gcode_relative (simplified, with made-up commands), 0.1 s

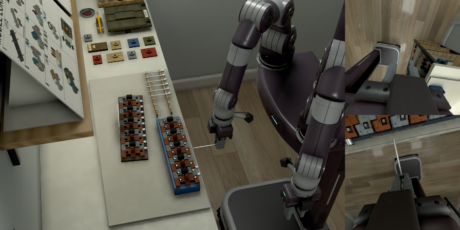R 330 48 52, 1 -1 -100, -1 -100 1, 11. L 221 419 144, 0 -1 -100, 100 -1 0, 30. Base. Camera 720 1076 1331, -15 -68 -72, -98 21 0

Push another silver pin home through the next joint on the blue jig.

T1 G91 G1 X0.6 Y14.8 Z0.3 A0.0 B0.0 C0.0 S0.0
